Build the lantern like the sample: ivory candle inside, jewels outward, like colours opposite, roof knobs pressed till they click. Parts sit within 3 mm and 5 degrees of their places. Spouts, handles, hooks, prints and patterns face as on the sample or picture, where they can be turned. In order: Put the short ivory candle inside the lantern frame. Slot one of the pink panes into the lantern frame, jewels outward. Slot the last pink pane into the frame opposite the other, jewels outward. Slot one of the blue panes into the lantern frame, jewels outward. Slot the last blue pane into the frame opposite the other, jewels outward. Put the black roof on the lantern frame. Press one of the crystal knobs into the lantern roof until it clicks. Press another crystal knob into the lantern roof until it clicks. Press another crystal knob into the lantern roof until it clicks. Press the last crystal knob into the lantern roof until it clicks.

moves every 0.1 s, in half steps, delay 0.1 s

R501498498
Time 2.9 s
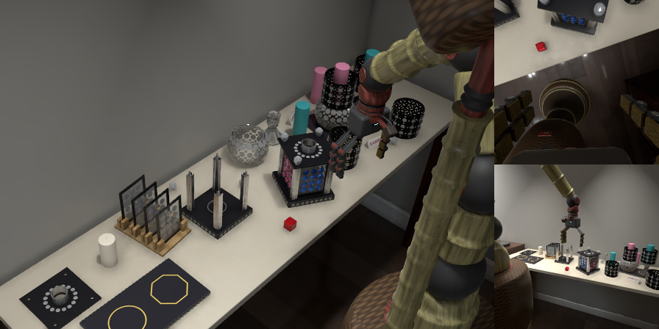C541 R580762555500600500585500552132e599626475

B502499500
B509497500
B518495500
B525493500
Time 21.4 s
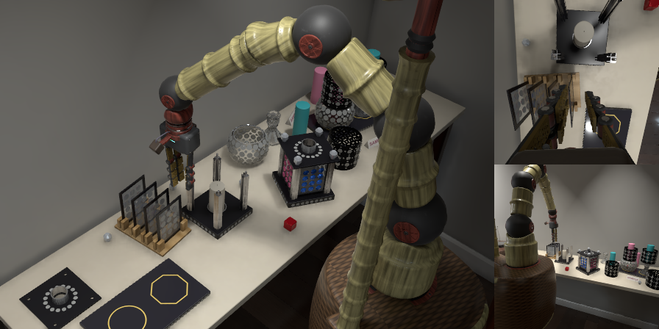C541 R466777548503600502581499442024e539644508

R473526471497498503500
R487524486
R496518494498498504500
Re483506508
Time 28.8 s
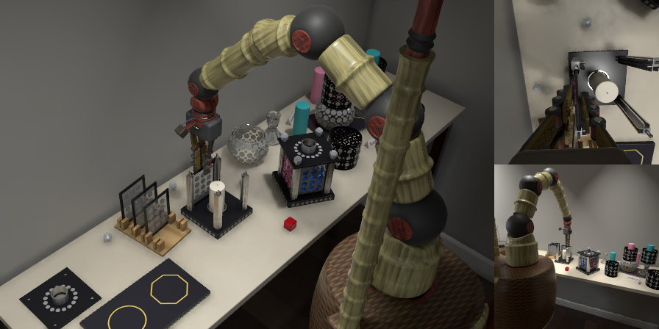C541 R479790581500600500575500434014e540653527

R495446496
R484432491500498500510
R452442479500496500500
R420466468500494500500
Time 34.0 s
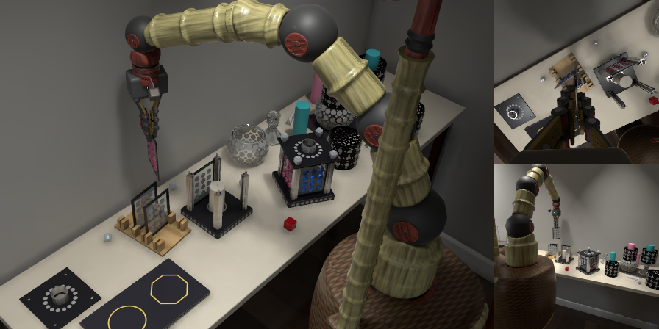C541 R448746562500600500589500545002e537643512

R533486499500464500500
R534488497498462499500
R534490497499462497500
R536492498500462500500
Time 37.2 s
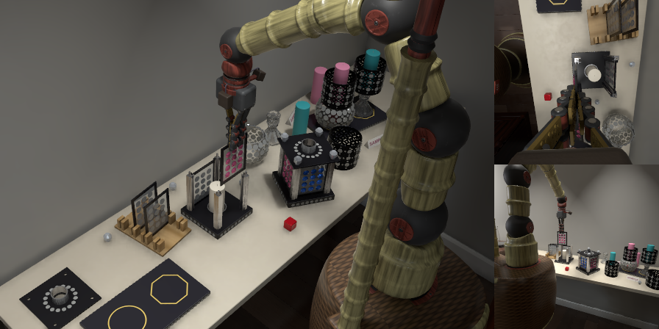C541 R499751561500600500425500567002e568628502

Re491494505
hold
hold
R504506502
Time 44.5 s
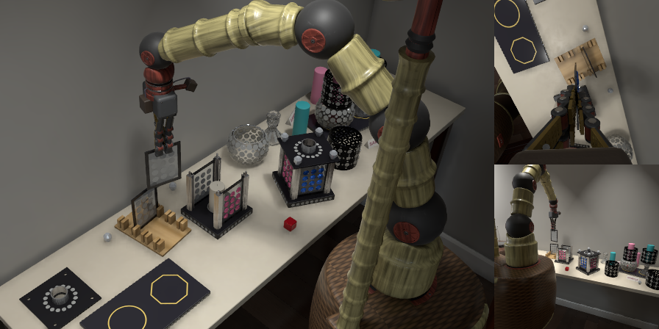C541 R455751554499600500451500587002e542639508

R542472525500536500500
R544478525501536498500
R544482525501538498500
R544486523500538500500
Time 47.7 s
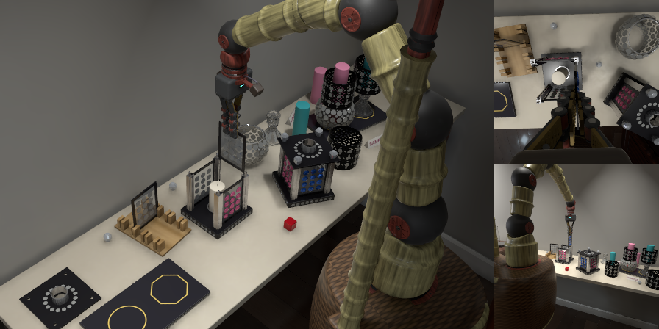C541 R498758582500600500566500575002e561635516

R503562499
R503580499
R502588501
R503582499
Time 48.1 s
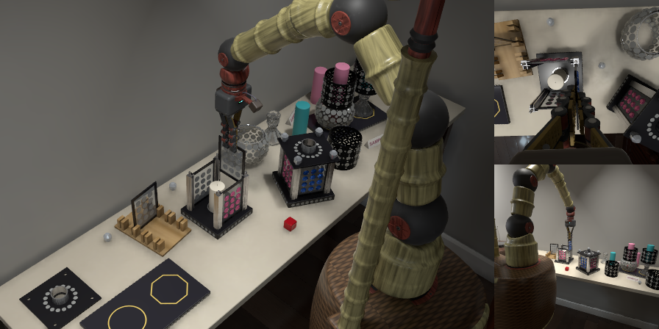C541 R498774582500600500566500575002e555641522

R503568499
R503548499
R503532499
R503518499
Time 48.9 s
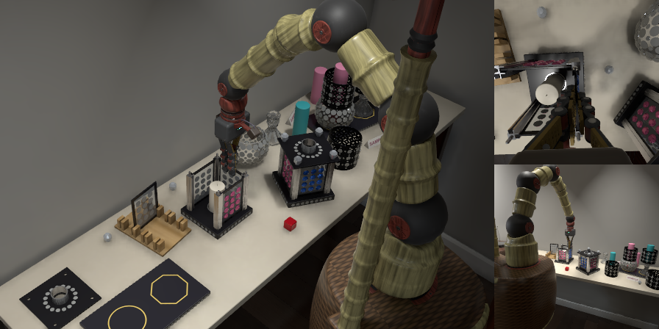C541 R498790582500600500566500575002e550648527

R503500499500500500508
hold
hold
hold
hold
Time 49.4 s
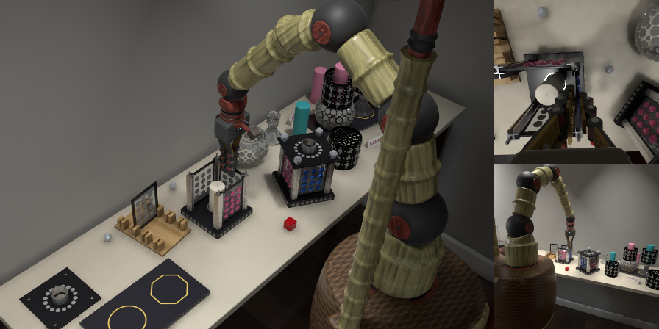C541 R498791582500600500566500575014e550648527

hold
Re491496507
R503488499
R503478499
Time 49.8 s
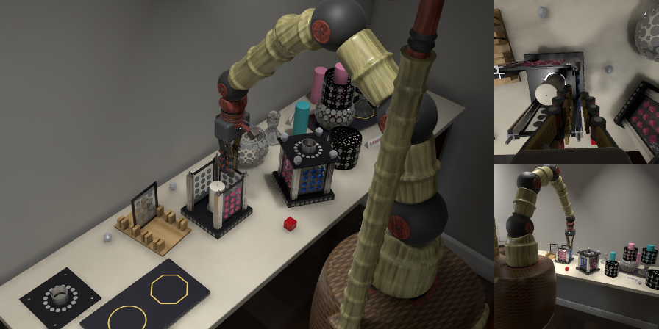C541 R498791582500600500566500575014e550647527

R499456497500504500500
R493432495500510500500
R478430486500518500510
R456448477500528500500
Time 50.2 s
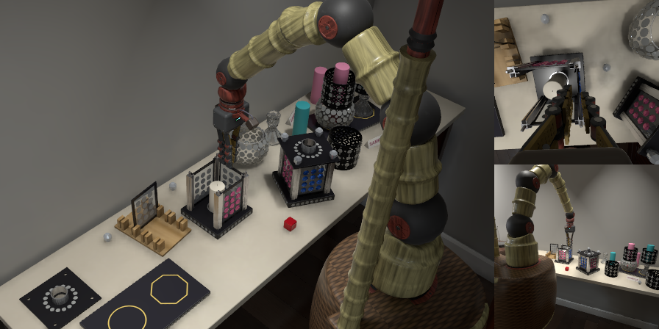C541 R496779580500600500572500570014e553642522

R442468473500536500500
R441482475500538500500
R446488474500538500500
R449490476499538502500
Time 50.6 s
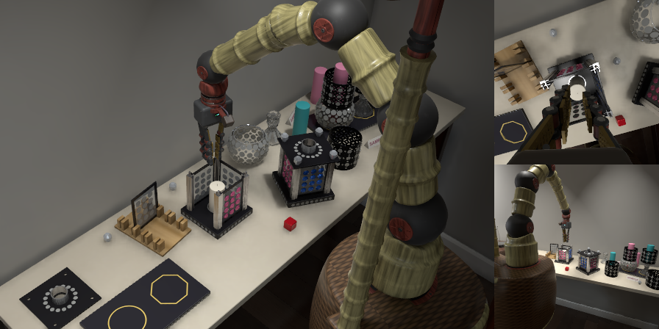C541 R482774575501600500588499547024e547642519

R452492475499538502500
R453494478501538503500
R453496478501538503500
R453496478499538502500
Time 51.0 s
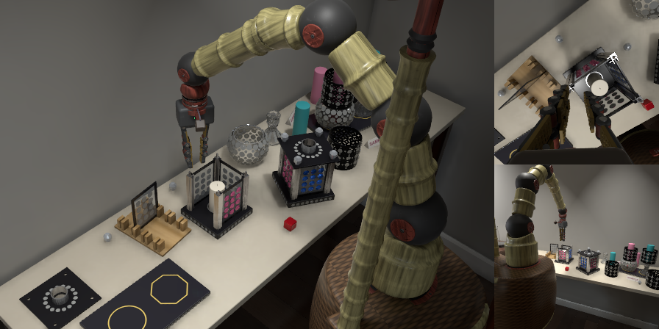C541 R473774570500600500597500524024e543644518

R453496478500538500500
R454498476500538500500
R454498476499538502500
R452500475499536502500
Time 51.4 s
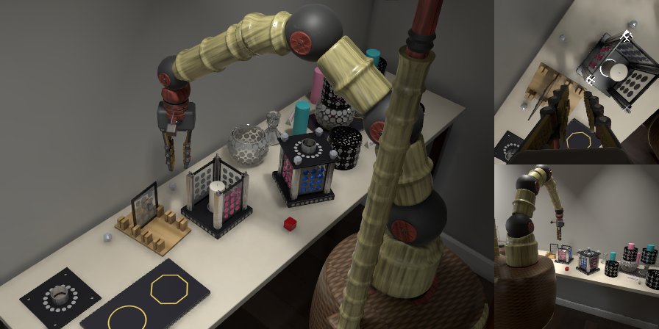C541 R462774565501600500600499495024e537647517

R451502477501536503500
R449506476502538501500
R449508476500536500500
R452514475499532502500
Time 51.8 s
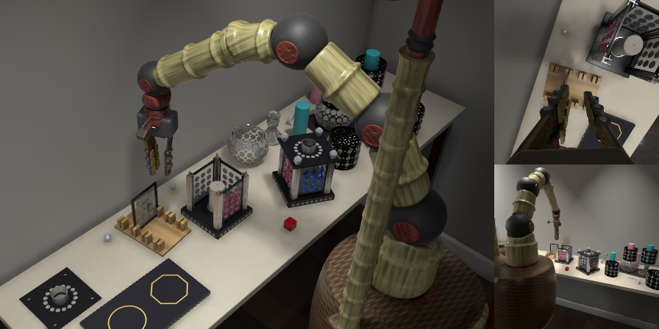C541 R450775560501600500594499467024e531651515

R459518480501528503500
R468520484501524503500
R479522489499518502500
R488522493499514502500
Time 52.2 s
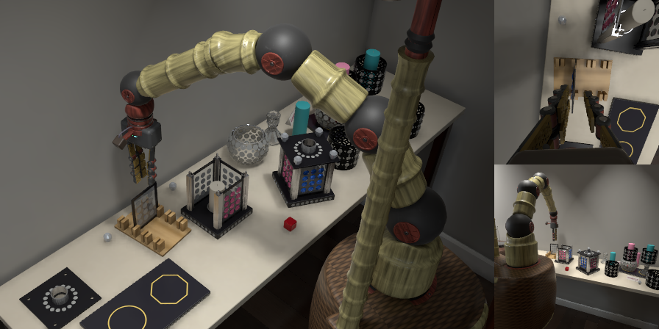C541 R441780556501600500586500449024e524657515

R495518496499510502500
hold
R503500497
hold
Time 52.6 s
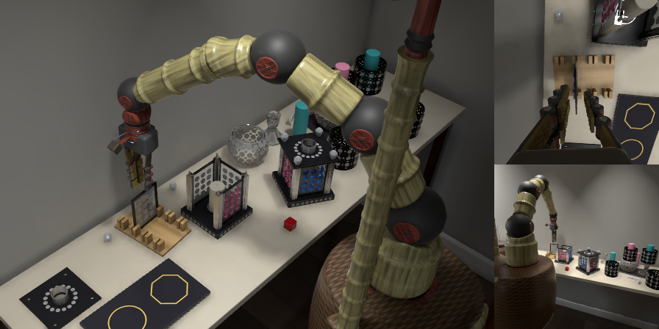C541 R440784555500600500583500444024e521660515

hold
hold
R505510504500502500500
R506526507500504500476
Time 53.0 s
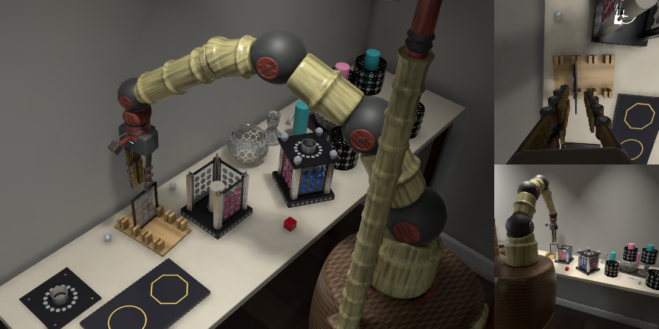C541 R440785555500600500583500443024e521660516

R506538507
R503538503
R504524500
R504508500502500501500
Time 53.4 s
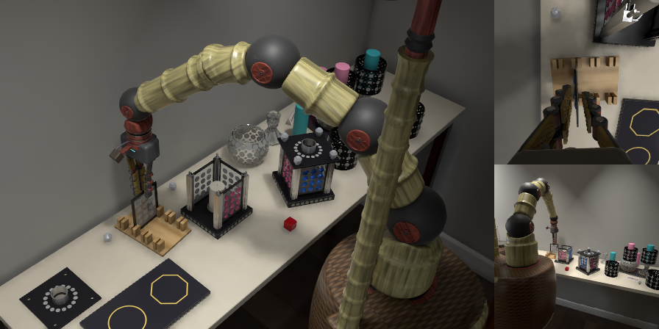C541 R440793556501600499582499443014e519664517

R503498499
hold
hold
hold
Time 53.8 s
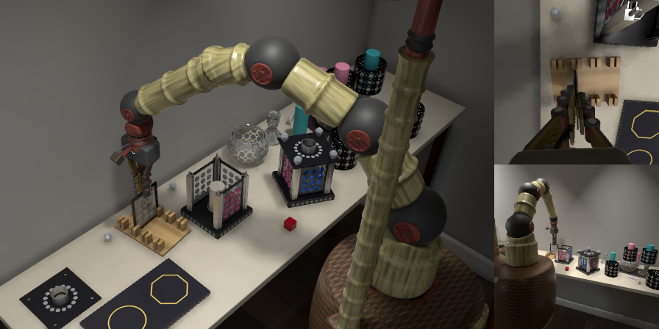C541 R440793556500600500582500442002e519664517

R503484499
R503466499
R503434499
R504410500
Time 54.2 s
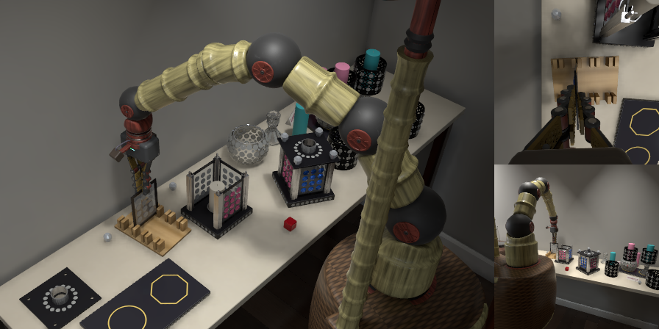C541 R440787556500600500582500443002e521661516

R504394500500494500500
R504396500500486500500
R504410500500476500500
R508424501499466497500
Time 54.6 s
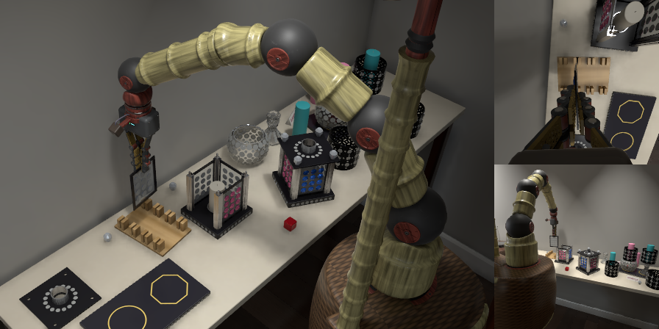C541 R441766556499600501587501451002e527652513

R513436501499462497500
R516438503500462500500
R523444501500462500500
R526448500500462500500
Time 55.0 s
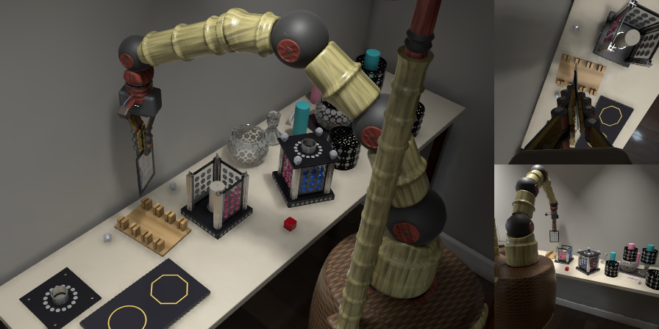C541 R444754557500600500598500478002e532646511

R530456502500462500500
R536462502498462499500
R540466504498462499500
R542472503500462500500
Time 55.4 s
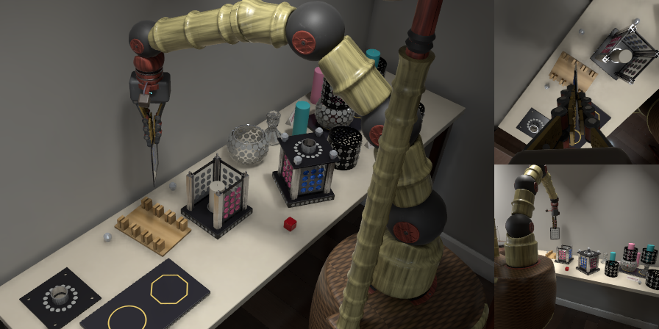C541 R450746557500600500600500504002e537642510

R547480503501462498500
R550486504501462498500
R552492505500462500500
R553496503500462500500
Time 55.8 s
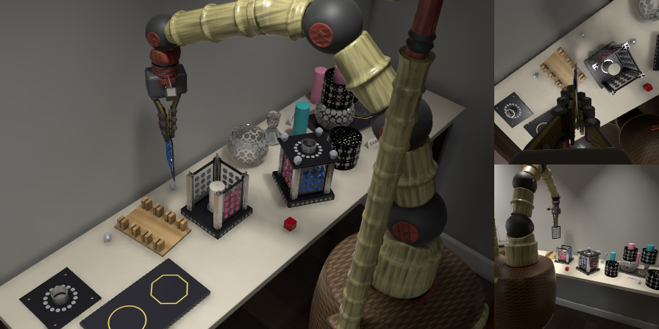C541 R459743558500600500595500532002e544637508

R555498504500462500500
R555500504499462497500
R553506503499466497500
R550510504500470500500
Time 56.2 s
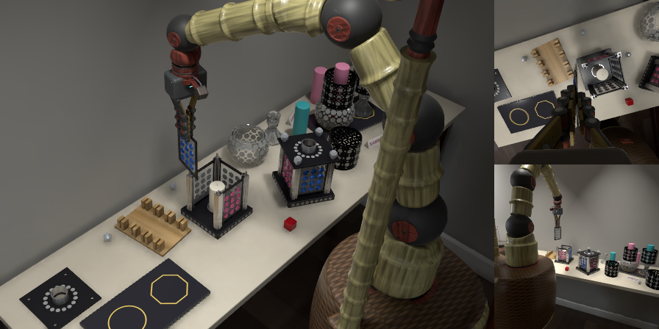C541 R471744560500600500581500558002e552634507

R544514504500474500500
R536516502500478500500
R524520500501484498500
R513518499500488500500
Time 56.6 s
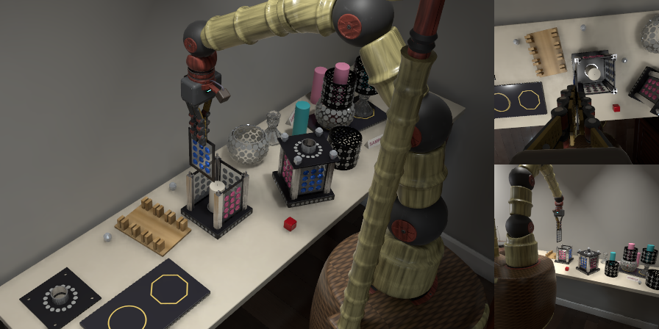C541 R479748560500600500569500572002e556632506

R506508501
R504502500500498500500
hold
hold
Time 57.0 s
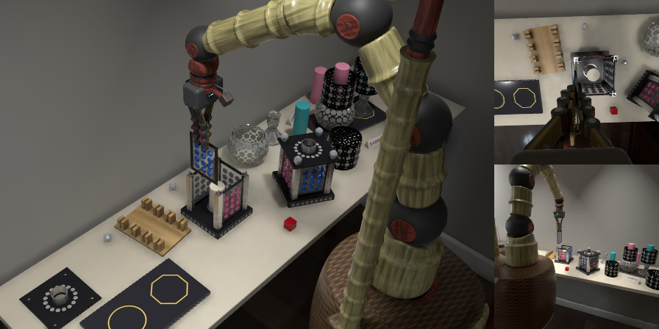C541 R480751561500600500566500575002e556632506

hold
R504506500
R506518502
R504526502497500501500
R504526500
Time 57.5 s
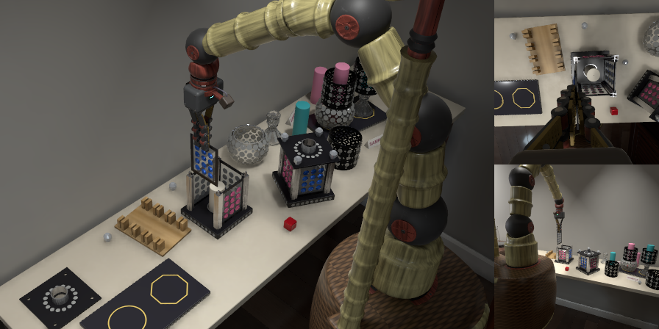C541 R480753561500600500566500575002e556633507

R504526500
R503528499
R503542499
R503562497
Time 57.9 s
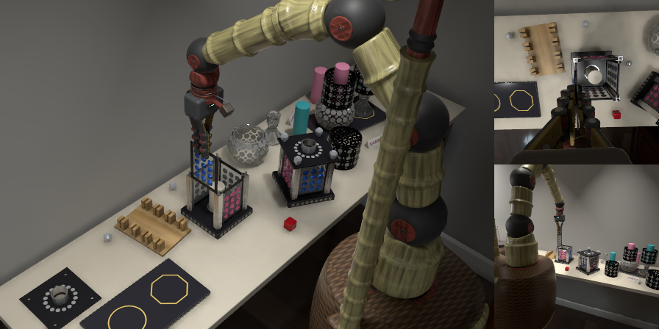C541 R480760561499600499566501575002e554635509

R503580499
R503590499
R503584499
R503568497
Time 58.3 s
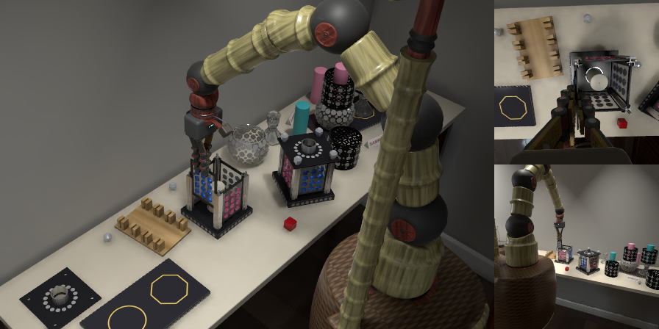C541 R480777561500600499566501575002e547641514

R503550497
R503534497
R503518499500500500500
R503508499
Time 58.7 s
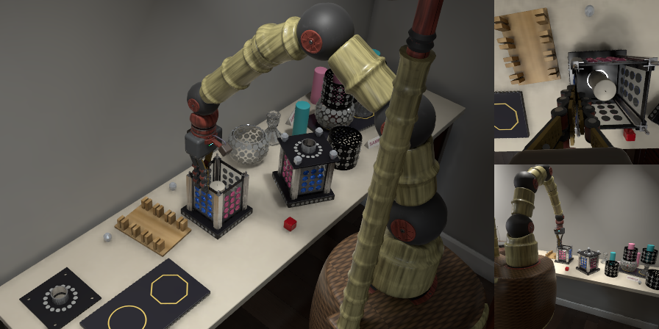C541 R480789561500600499566501575002e542647517

hold
hold
R503500499500500500510
R503500499500500500508
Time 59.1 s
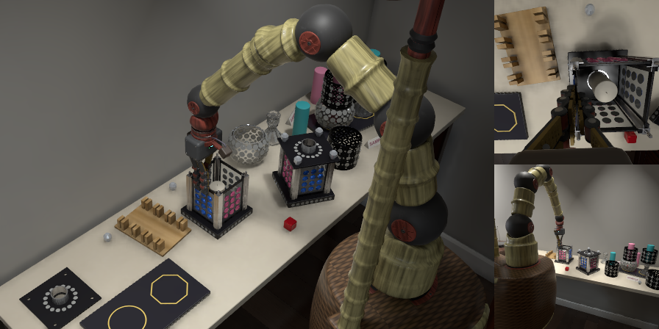C541 R480790561500600499566501575002e542647517

hold
hold
hold
hold
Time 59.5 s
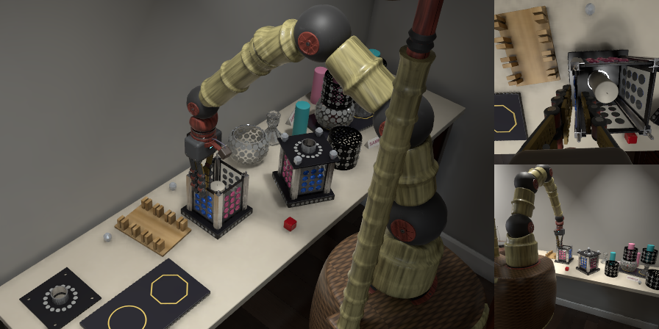C541 R480791561500600499566500575015e541648518

R503488499
R503476499
R497458497
R488438486
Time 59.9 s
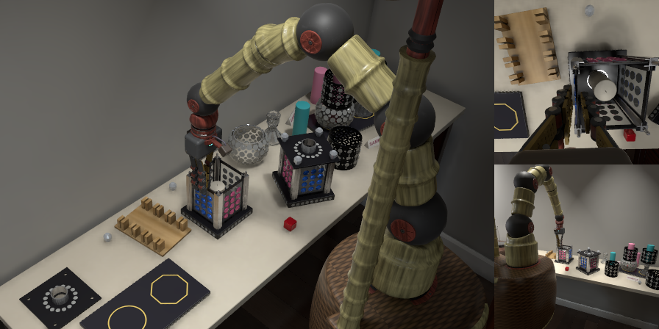C541 R480787561500600499566501575014e543645516

R468440469500500500540
R441458446500500500540
R425480431500500500540
R421490427500500500540
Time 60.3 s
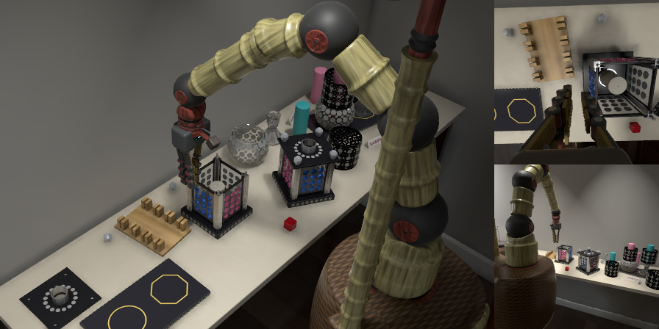C541 R468778550500600500566500575020e541643509

R420490428500498500540
R422492427499498502534
R422492427499500502500
R422494427
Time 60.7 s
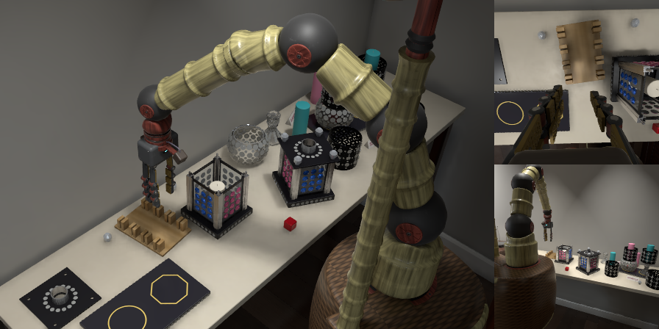C541 R452777536500600500566500575050e534646505

R420496428
R422498427
R422498427
R422500427
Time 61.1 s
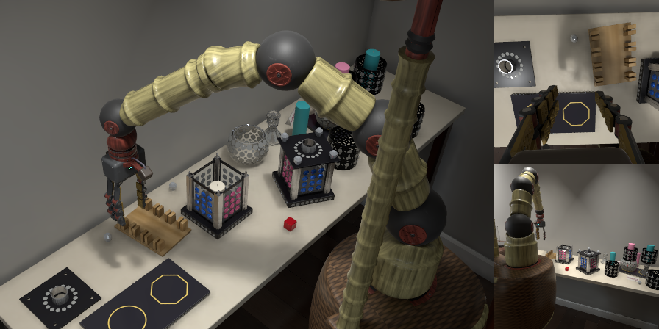C541 R434777520501600500566499575062e523652498

R422506427499498502500
R422512429
R423522430
R426530433
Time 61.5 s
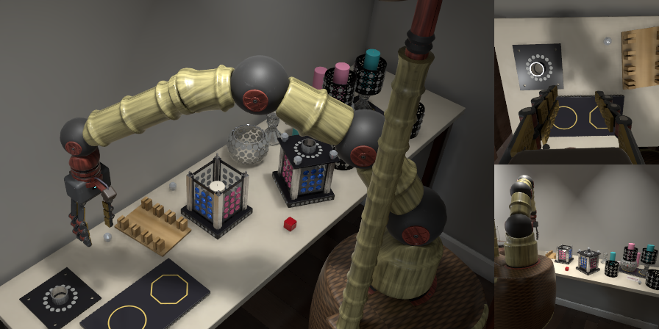C541 R414780502501600500565499576062e509665490

R434544437
R439558443
R451570453
R464574467
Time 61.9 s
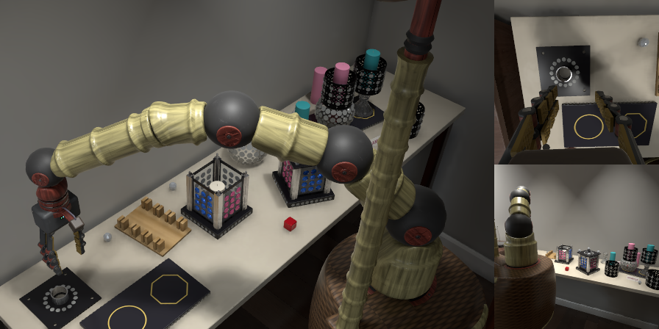C541 R402791491501600500565499576062e500677485

R480570481
R490560489
R496546494
R501534498
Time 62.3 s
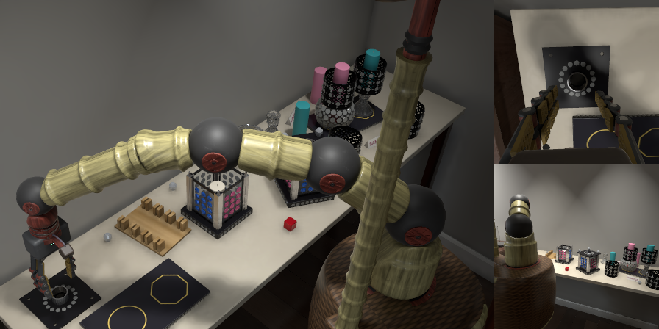C541 R397806487501600500565500576062e493691483

R503520499
R504510500
hold
hold
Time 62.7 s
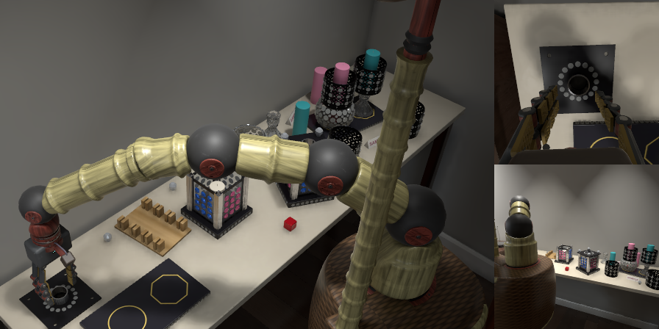C541 R397810486500600500565500576062e492694483

hold
R500502504
R498512510
R494524515500502500500
R494532515502502501471
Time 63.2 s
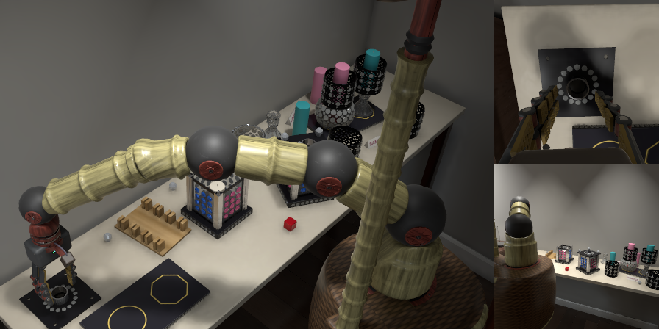C541 R395814489500600500566500576062e491698484

R499530508
R502524501
R503510499
R504502500
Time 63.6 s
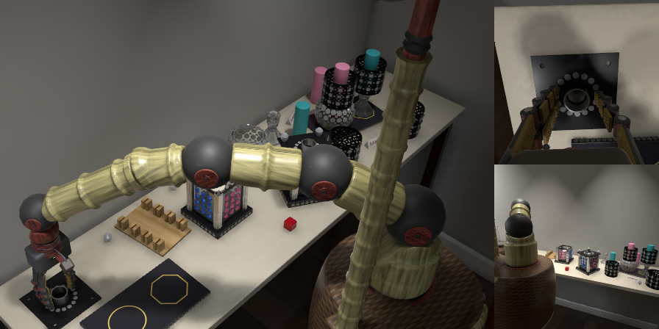C541 R395820490500600500566500575053e490703484

hold
hold
hold
R503484499
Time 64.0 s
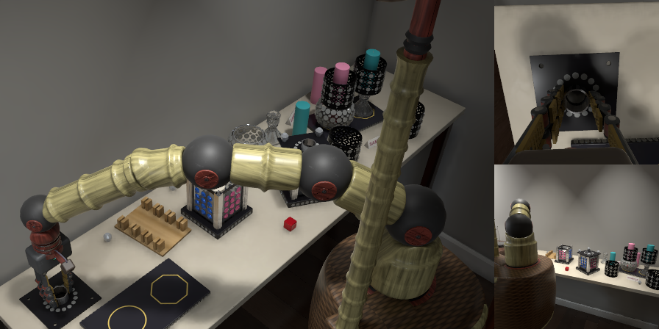C541 R395820490500600501566500575040e490703484

R503466499
R504438502500500500490
R507414503
R513396506
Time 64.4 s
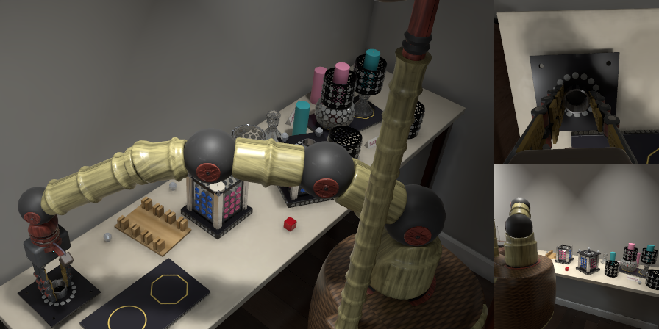C541 R395809490500600501566500575040e492695484

R519390511
R526392520
R536398528
R547406538
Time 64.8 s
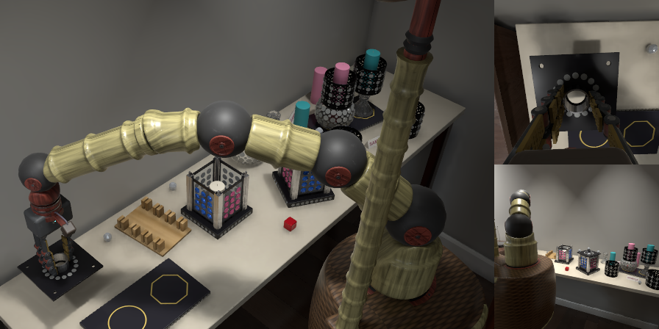C541 R399789493500600501566500575040e497682485

R556414542
R566426550
R573440558
R580454563
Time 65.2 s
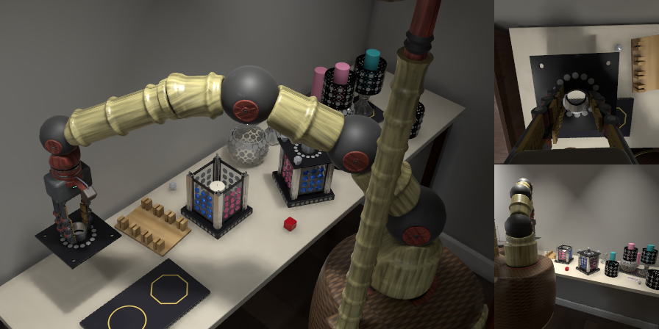C541 R411773503499600500566500575040e508665489

R583466564
R584478567
R584484567
R586490568
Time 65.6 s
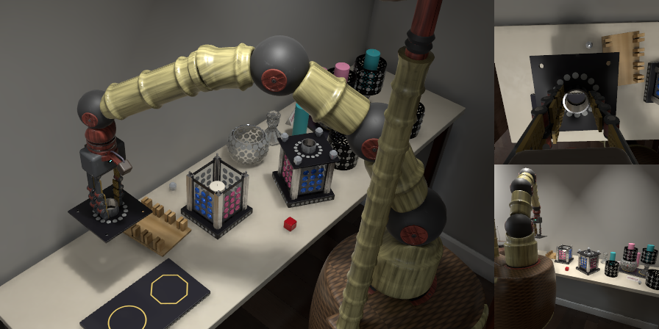C541 R431767520500600500566500575040e524650496

R586494568
R586496568
R584496567
R585498565
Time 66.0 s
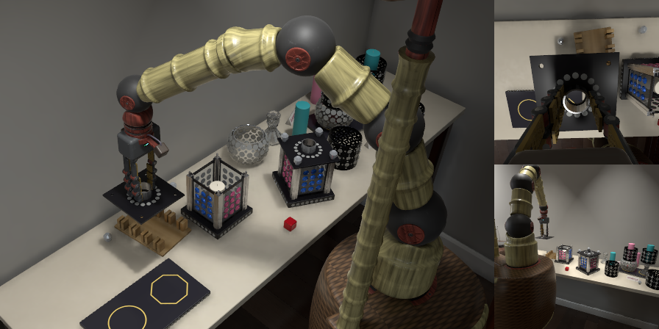C541 R447766533500600500566500575040e532645500

R585500565
R584502567
R583502566
R575506558
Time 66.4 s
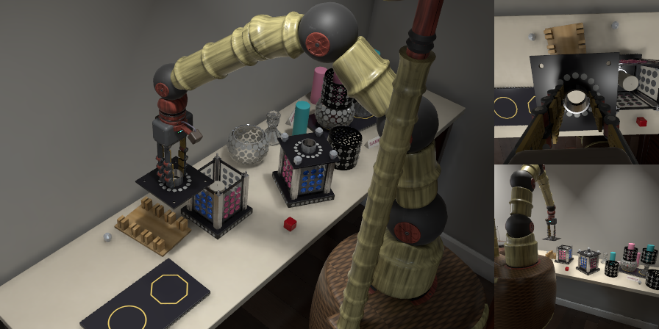C541 R467768549500600500566500575040e544640507

R567510551
R556512542
R542512533500500500500
R530516522
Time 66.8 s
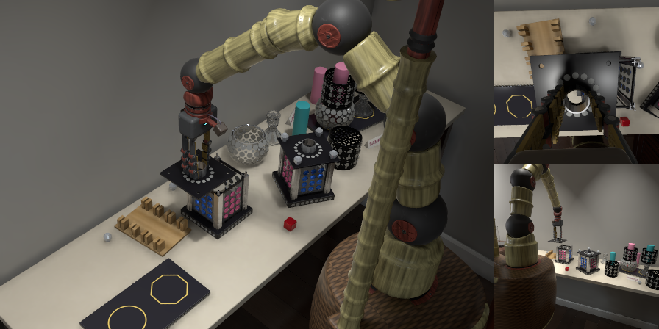C541 R479771559500600500566500575040e549639511

R520516513
R511508505
R504500500
R503496499
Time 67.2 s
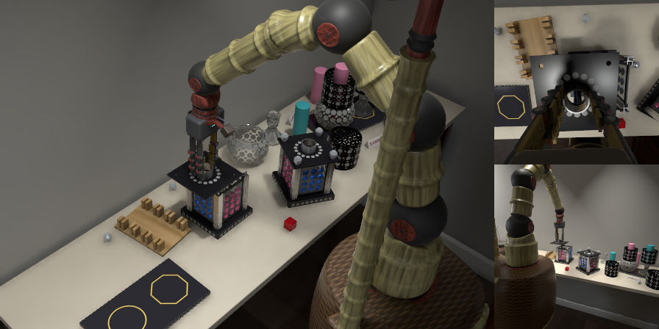C541 R481774561500600500566500575040e549640512

hold
hold
R509498508
R518498519
R527500529
